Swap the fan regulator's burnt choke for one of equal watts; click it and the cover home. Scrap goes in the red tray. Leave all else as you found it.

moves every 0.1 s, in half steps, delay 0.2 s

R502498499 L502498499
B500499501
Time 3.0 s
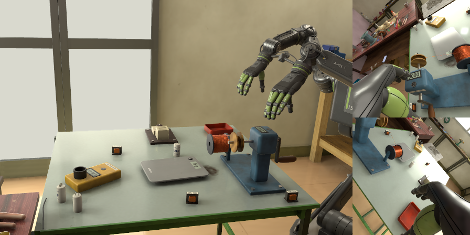C518 R590594654500600500417500444096t515488623i521606624m504606625r487607622l472604602e664535720 L591586548500600500582500557096t515512623i521394624m504394625r487393622l472396602e669562517

B498495503
B496490506
L501498502 B495484508
B493479511
B491474514
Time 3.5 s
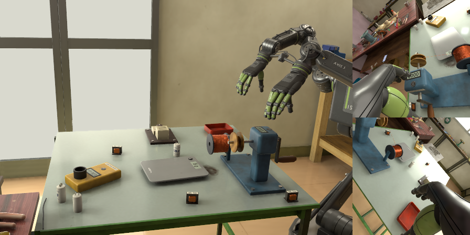C518 R589594656500600500418500443096t515488623i521606624m504606625r487607622l472604602e662535723 L591586550500600500581500558096t515512623i521394624m504394625r487393622l472396602e670562521

B490470517
B489465519
B487461522
B486458523
R502498499 B485454525
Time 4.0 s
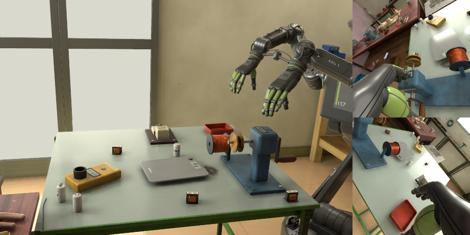C518 R581594665500600500422500438096t515488623i521606624m504606625r487607622l472604602e649535737 L590586559500600500577500563096t515512623i521394624m504394625r487393622l472396602e671562536

B484450528
B483446530
B482443532
B481441533
B481439534
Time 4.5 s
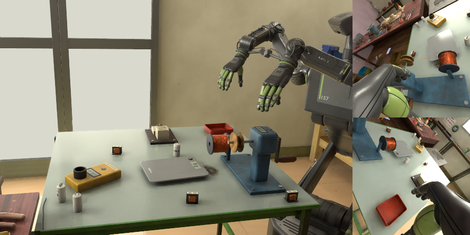C518 R567594678500600500429500430096t515488623i521606624m504606625r487607622l472604602e627535757 L588586575500600500570500571096t515512623i521394624m504394625r487393622l472396602e670562559

B480436534
B480434536
B480434536
B479434536
B479434537
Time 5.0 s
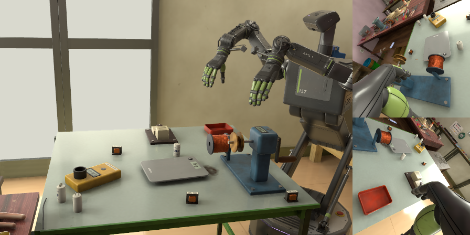C518 R548594693500600500439500421096t515488623i521606624m504606625r487607622l472604602e597535779 L582586593500600500560500580096t515512623i521394624m504394625r487393622l472396602e666562589

B479434537
B480434536
B480434536
B480435536
B480438535
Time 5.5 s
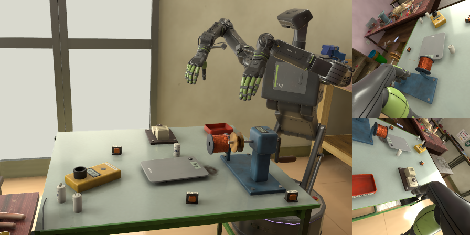C518 R527594706500600500450500413096t515488623i521606624m504606625r487607622l472604602e563535797 L574586611500600500549500587096t515512623i521394624m504394625r487393622l472396602e658562618

B481441533
B482443531
B483445530
B484448529
B484451527
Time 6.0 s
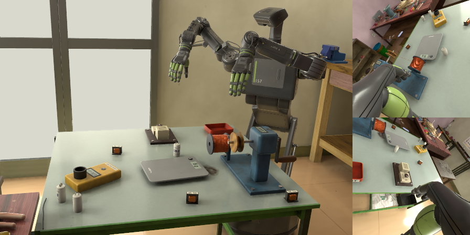C518 R506594714500600500461500408096t515488623i521606624m504606625r487607622l472604602e531535810 L565586626500600500537500593096t515512623i521394624m504394625r487393622l472396602e647562643

B485455524
B487460522
B488465520
B490469518
B491473515
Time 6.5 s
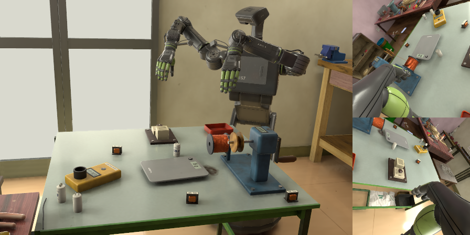C518 R490594719500600500470500405096t515488623i521606624m504606625r487607622l472604602e507535816 L557586636501600500529500596096t515512623i521394624m504394625r487393622l472396602e637562661

B493478512
B494483509
B496489506
B498494504
B500497502
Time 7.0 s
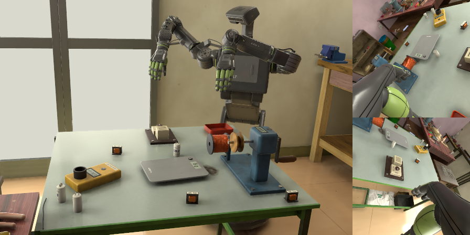C518 R482594720500600500474500404096t515488623i521606624m504606625r487607622l472604602e495535818 L552586641501600500525500597096t515512623i521394624m504394625r487393622l472396602e632562669

B501494503
B503486506
B506478509
B509470512
B511463516
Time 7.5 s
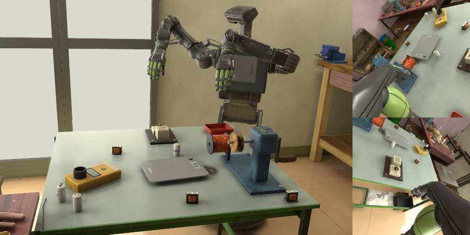C518 R478594718500600500475500403096t515488623i521606624m504606625r487607622l472604602e488535817 L550586640500600500523500597096t515512623i521394624m504394625r487393622l472396602e627562670

B513456519
B514452521
B515447524
B517443526
B518441526
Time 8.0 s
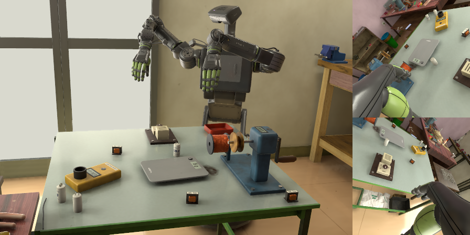C518 R457594708500600500483500402096t515488623i521606624m504606625r487607622l472604602e460535807 L534586636500600500516500599096t515512623i521394624m504394625r487393622l472396602e610562671

B518440526
B518438527
B518439527
B518441526
B517444525
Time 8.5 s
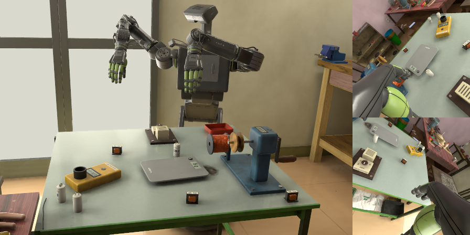C518 R429594692500600500493500400096t515488623i521606624m504606625r487607622l472604602e423535791 L513586628501600500506500600096t515512623i521394624m504394625r487393622l472396602e585562670

B516447524
B514452521
B512457519
B510464516
B509471513
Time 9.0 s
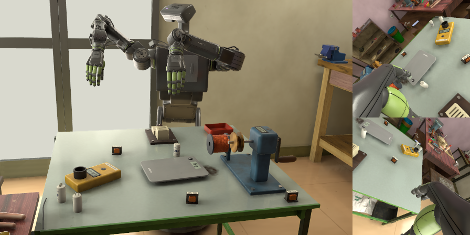C518 R407594676500600500501500400096t515488623i521606624m504606625r487607622l472604602e393535774 L496586619501600500497500600096t515512623i521394624m504394625r487393622l472396602e565562668

B507478510
B504486506
B501494502
hold
hold
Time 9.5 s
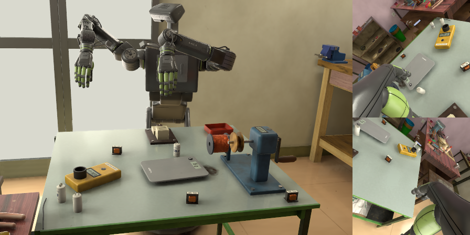C518 R399594670500600500504500400096t515488623i521606624m504606625r487607622l472604602e382535767 L490586615501600500494500600096t515512623i521394624m504394625r487393622l472396602e558562667

hold
hold
hold
Lr500501500
L504498501i501500500m501500500r500518501l500505503
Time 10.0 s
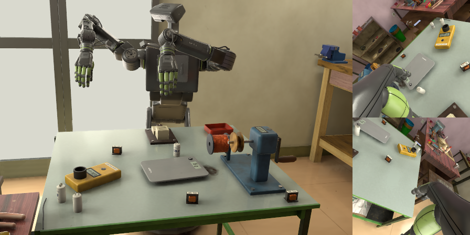C518 R400594670500600500504500400096t515488623i521606624m504606625r487607622l472604602e382535768 L491586616500600500494500600096t515512623i521394624m504394625r487393622l472396602e557562667

Li502500500r501548490l503533506
Li502500500m502500500r502563461l507560489
Lr502545449l507558460
Lr501518457l502531454
Ll501506469
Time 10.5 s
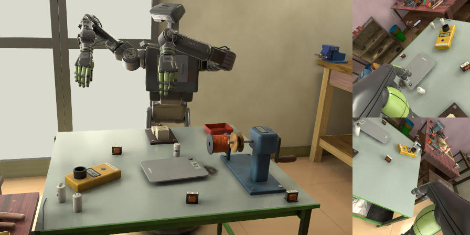C518 R400594670500600500504500400096t515488623i521606624m504606625r487607622l472604602e382535767 L491586616500600500494500600096t515512623i523394624m506394625r489458587l478455592e558562667

Lr501500493l501499491
Rt500504501i500496501m500495500r500495500l500497502 L503500501t500496501i501506501m500505500l501499496
Rt500512501i500488501m500488500r500488500l500491505 L511504509500498500500t500488501i501515501m500512500
Rt500511501i500486501m500488500r500488500 L523510520t500489501i500514501m500512500r500500499
Rt500513500i500488500m500488500r500488500l501491504 L544522538500494500500t500487500i500511500m500512500e552500506
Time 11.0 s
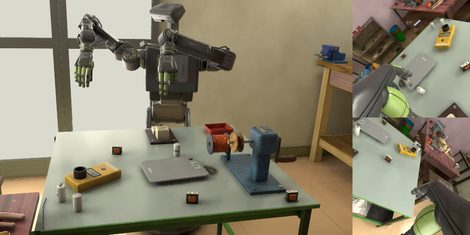C518 R400594670500600500504500400093t515493624i521600626m504601625r488601622l472601604e382535767 L491587616500600500494500600092t515508624i524402626m506399625r490460567l479461560e558562667

Rt500505500i500499500m500498500r500494500l501494502 L564534553500492500500t500488500i500511500m500512500e573498512
Rt500512501i500496501m500496500r500494500l501494502 L575538562500490500500t500487500i500511500m500512500e578512514
Rt500504500i500497500m500496500r500497500l500495501 L577542567502490499500t500487500i500511500m500512500e577522517
Rt500504500i500497500r500496500 L577542567502490499500t500489500i500506500m500512500e578504525
Ri500499499m500495500 L578542565502490499500t500492500i500505500m500505500e578498531
